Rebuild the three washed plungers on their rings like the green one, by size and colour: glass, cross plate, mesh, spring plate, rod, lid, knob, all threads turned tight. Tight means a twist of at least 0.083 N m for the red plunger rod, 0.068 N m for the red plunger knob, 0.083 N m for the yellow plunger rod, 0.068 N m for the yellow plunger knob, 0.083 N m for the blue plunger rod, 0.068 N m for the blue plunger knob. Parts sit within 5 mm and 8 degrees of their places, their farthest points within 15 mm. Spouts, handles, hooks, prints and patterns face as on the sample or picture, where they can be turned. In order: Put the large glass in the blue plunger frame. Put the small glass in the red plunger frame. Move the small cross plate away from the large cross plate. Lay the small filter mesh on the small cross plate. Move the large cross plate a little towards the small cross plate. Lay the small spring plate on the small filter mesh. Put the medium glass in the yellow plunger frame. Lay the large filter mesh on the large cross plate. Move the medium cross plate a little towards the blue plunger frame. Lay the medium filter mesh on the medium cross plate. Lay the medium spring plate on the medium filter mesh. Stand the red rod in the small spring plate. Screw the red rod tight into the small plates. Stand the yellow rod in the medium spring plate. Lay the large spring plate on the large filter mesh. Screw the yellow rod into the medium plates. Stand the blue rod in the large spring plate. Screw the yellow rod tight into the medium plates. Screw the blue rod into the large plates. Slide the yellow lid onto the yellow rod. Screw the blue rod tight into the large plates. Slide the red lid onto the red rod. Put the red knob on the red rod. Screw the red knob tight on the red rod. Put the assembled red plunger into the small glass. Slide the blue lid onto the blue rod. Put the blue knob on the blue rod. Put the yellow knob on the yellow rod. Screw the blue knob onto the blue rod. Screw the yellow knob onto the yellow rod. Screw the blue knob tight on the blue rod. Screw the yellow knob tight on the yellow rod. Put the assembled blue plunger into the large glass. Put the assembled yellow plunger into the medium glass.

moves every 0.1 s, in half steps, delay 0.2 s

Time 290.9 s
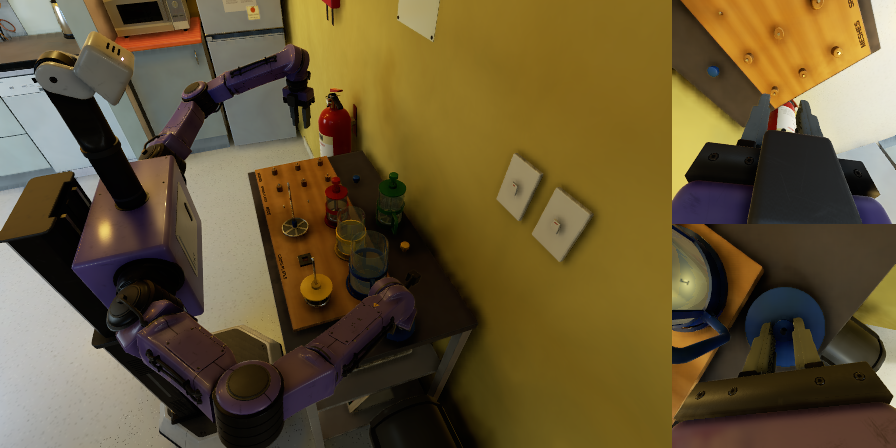C544 R532702368517593532588500453025e466626293 L465650530500600500412500547035e385621524

R500396500
R500368500
R497356500
R493352505
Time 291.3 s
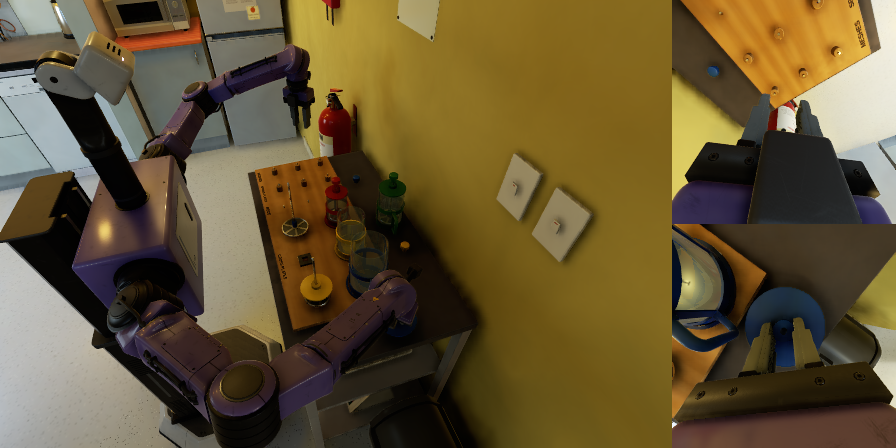C544 R532693368517593532588500453025e464623292 L465650530500600500412500547035e385621524

R488352511
R479356527
R465364544
R445390569
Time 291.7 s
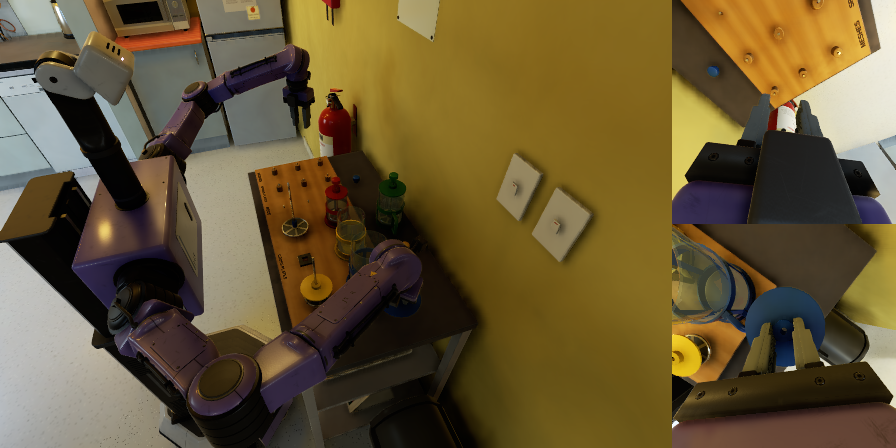C544 R531670368517593532588500453025e462616292 L465650530500600500412500547035e385621524

R427418588 L499500502
R415450603
R409470611
R406484614
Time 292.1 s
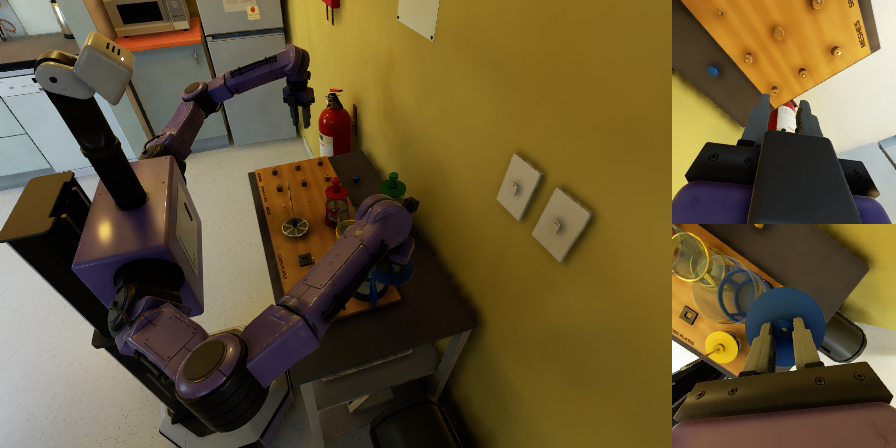C544 R524651377517593532588500453025e461608295 L465649530500600500412500547035e385621524

R403490615
R403492615
R402492616
R404490618
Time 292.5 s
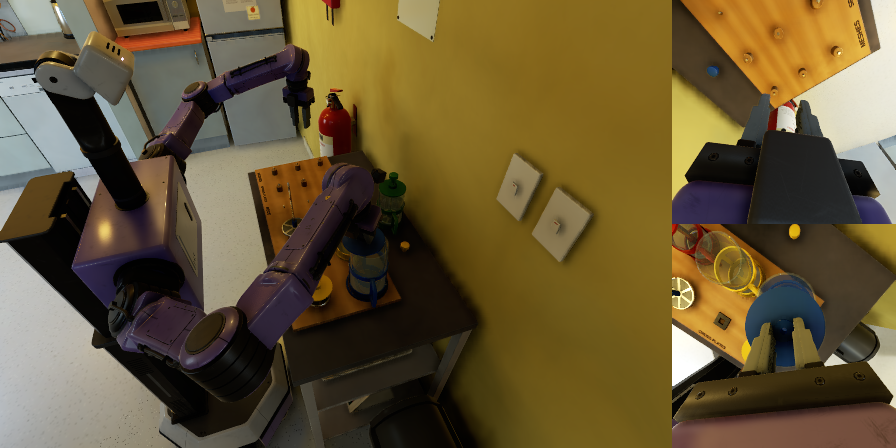C544 R509647394517593531588499453025e462602302 L465650530500600500412500547035e385621524

R404492618
R405490616
R405492616
R406496612
